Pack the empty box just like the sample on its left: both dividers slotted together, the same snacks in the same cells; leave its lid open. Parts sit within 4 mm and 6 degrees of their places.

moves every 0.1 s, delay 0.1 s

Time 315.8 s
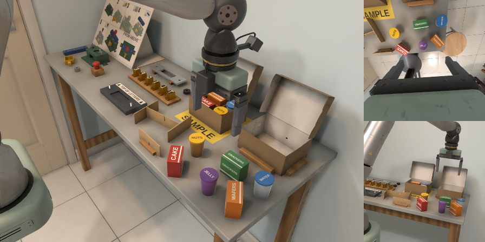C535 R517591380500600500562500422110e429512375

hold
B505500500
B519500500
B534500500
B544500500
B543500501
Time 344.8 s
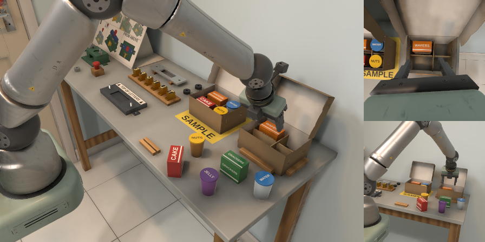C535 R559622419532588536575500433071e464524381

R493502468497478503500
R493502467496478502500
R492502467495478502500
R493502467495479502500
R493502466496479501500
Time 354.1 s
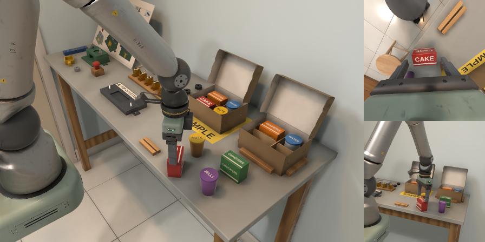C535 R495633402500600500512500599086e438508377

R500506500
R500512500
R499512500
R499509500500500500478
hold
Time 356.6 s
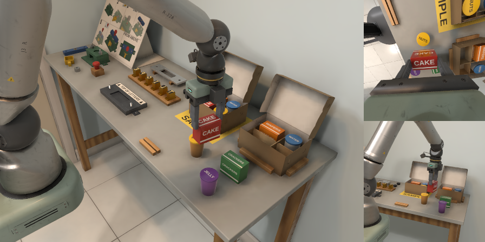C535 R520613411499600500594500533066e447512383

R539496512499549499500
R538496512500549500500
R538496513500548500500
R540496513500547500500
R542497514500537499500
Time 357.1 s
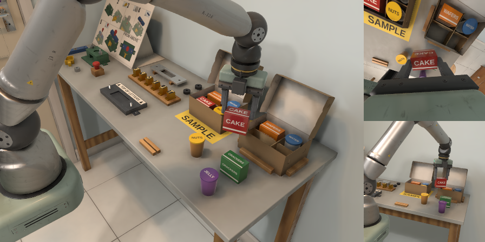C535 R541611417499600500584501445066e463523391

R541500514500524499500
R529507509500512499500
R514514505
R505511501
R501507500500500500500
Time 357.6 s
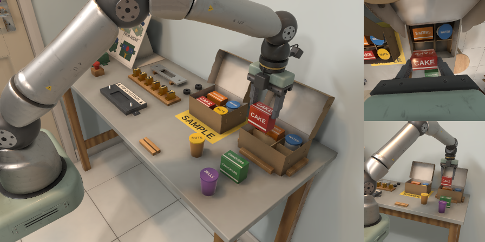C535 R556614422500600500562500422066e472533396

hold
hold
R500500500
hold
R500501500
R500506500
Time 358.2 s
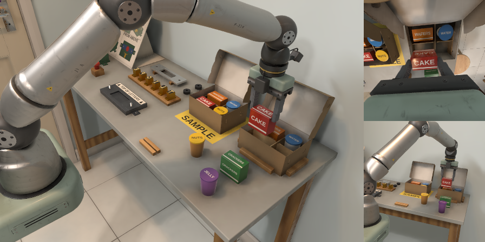C535 R557616422500600500562500422066e473533396

R500513501500499499500
R500523501
R500529500
R500533499
R500531500
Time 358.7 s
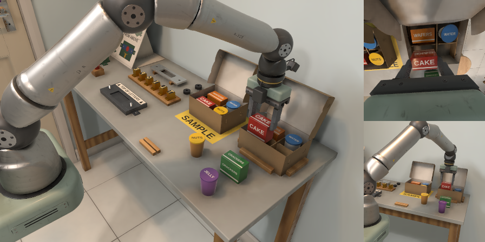C535 R557627422501600500563499422066e476537397

R500524500
R500516500
R500509500
R500505501
R500502500
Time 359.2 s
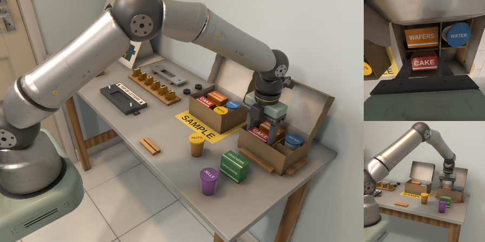C535 R557637422501600500563499422066e478540397

hold
hold
hold
R500501500500500500510
R500501500500500500505
hold
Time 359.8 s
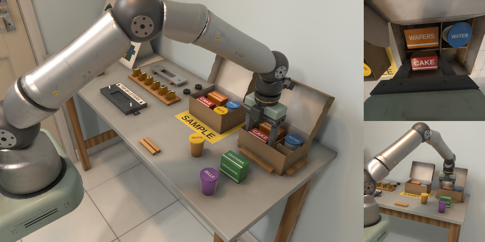C535 R557637422501600500563500422076e478540397

hold
hold
hold
R500498500
R500492500
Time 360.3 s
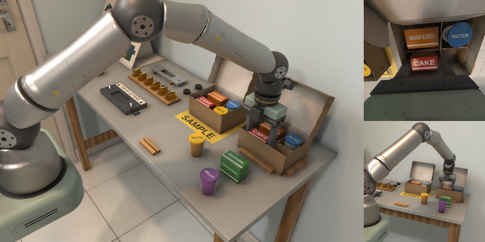C535 R557637422501600500563500422071e478540397

R499483500
R493471500500499500500
R485463499500497500500
R470472497500494500500
R457487496500491500495
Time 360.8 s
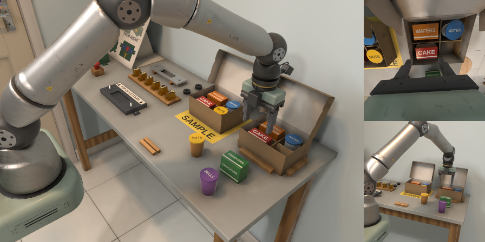C535 R552624422501600500565499424071e473533396

R449497496500489501500
R448500495500488501500
R448502495500489501500
R448503496500490501500
R453508496499493501500
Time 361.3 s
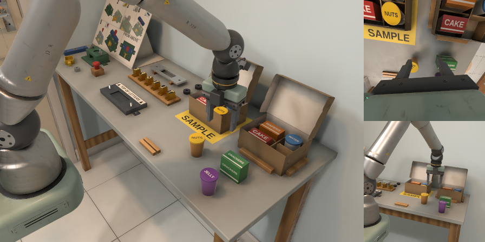C535 R524623420501600500579500439066e454517392

R460514496
R476517499
R492517500
R500513500e508505497
R500507500e506503496
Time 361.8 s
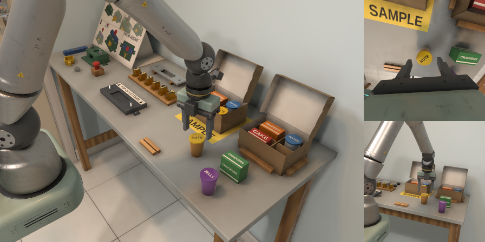C535 R510631419500600500582500443066e448513391

R500503500e502501499
R500501500
hold
hold
hold
R500507500
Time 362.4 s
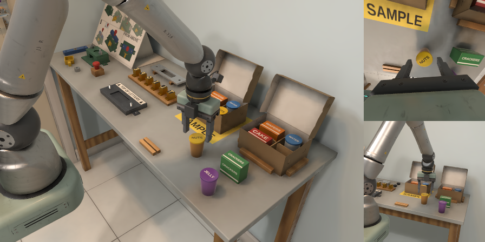C535 R510632419500600500582500443066e448513391

R500514501501499500500
R501514501
R500510500500500500479
hold
hold
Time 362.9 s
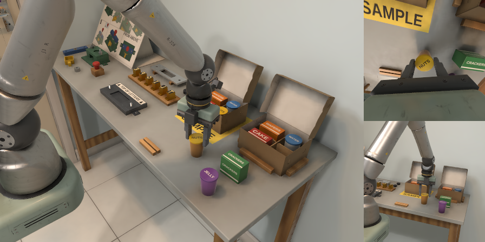C535 R510637419500600500582500443047e452515391

hold
R500492500
R500482500500500500497
R502466500500501499497
R505456499500502500497
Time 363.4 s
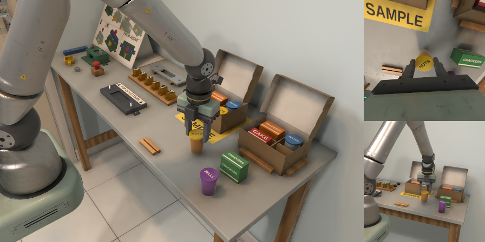C535 R510632419500600500582500443047e449514391

R515458497500508500500
R527469495500514500500
R534482494500517500500
R535491493500518500500
R536495493500519500500
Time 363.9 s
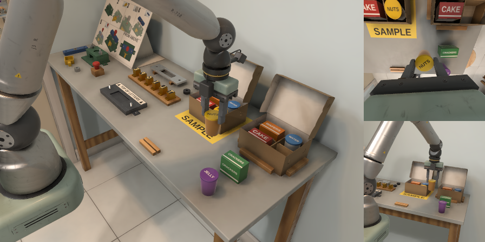C535 R522615416500600500568500427047e446512390

R536496493500519500500
R535497494500518500500
R535497494500518500500
R536496493500519500500
R536496493500519499500
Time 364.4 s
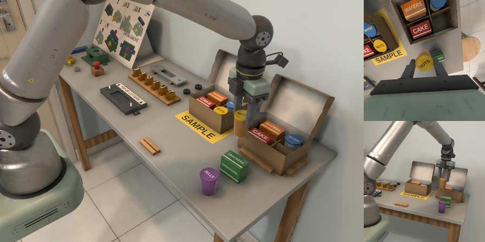C535 R542612413500600500538500407047e459520392

R536496494500518499500
R537496494500517500500
R541498493500513500500
R541501492500508499500
R528508494500504499500
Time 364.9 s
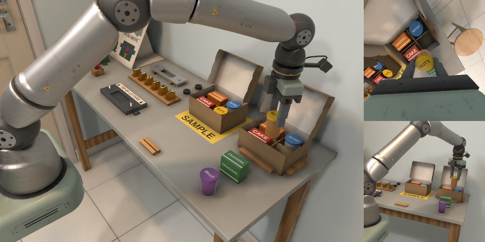C535 R565611408500600500508500400047e477538394

R512513497
R503510499
R501506500
R500503500
hold
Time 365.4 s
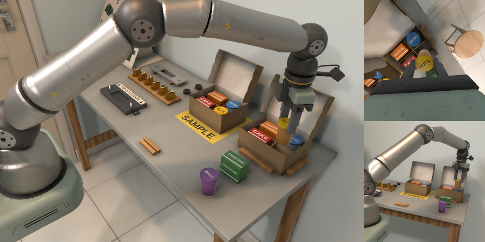C535 R568616408500600500507500400047e480542394

hold
R500506500
R500513500
R500522500500501501500
R500529500
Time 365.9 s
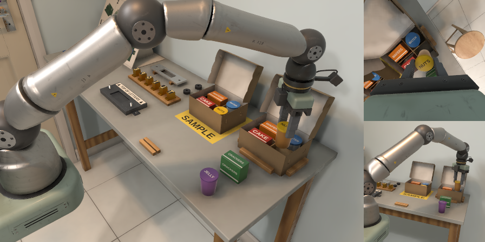C535 R568621407500600500506500400047e481543394

R500533500500500500500
R500530500
R499524500
R500516500
R500509500
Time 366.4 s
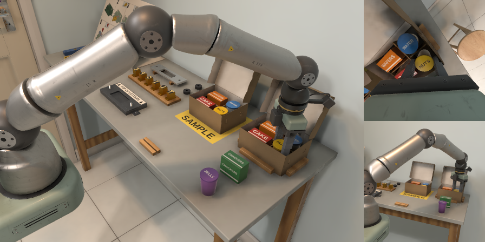C535 R568635407500600500506500400047e484547395

R500506500
hold
hold
hold
R500501500500500500503
hold
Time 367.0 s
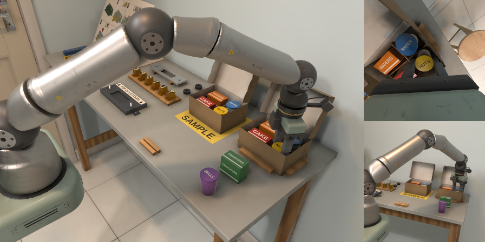C535 R568637407500600500506500400048e484548395

R500497500
R500489500
R499477500500499500500
R498465500
R490459497500494500500
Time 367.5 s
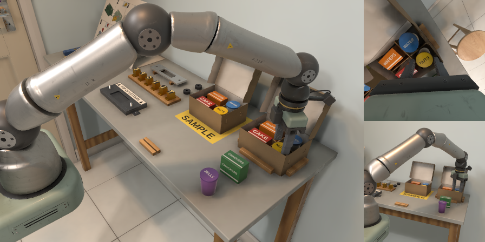C535 R568628407500600500507500400050e482544394

R478462493500486500500
R468469490500479500540
R464476489500476500540e469464484
R463481489500476501540e469468484
R464484489500477501520e469472487
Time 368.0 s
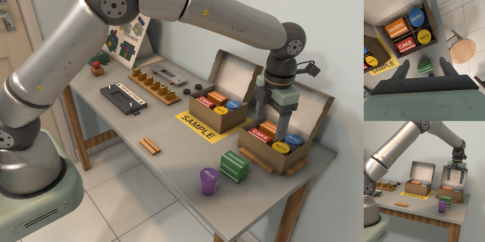C535 R551612402500600500543500410090e466526388

R469487492500480500500e473478490
R478490494500486500500
R488494496499492501500
hold
hold
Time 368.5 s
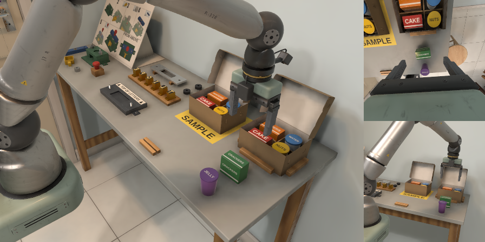C535 R541607400500600500563500422100e457518385

hold
hold
hold
hold
hold
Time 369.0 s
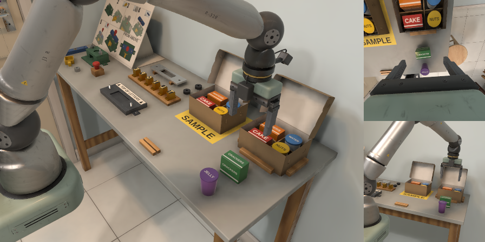C535 R541607400500600500562500422100e457519385

hold
hold
hold
hold
hold
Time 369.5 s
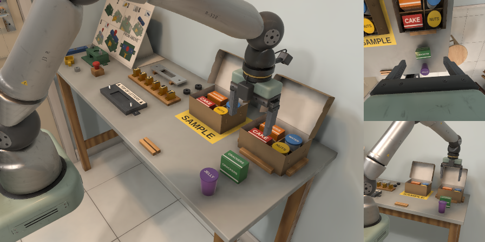C535 R541607400500600500562500422100e457519385

done
